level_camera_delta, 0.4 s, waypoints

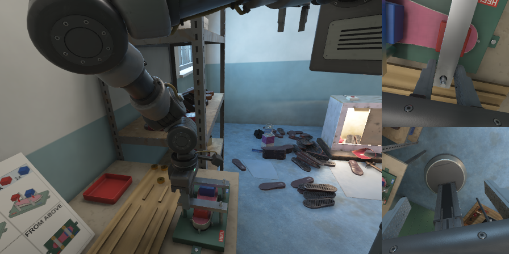R 382 -49 798, 0 100 0, 88 0 48, 110. L -31 401 420, 0 100 0, -25 0 -97, 28. Base. Camera 488, -2 38 92, 100 6 0

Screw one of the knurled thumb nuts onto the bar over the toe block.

R500500500 L500489501500499500508 B500500500
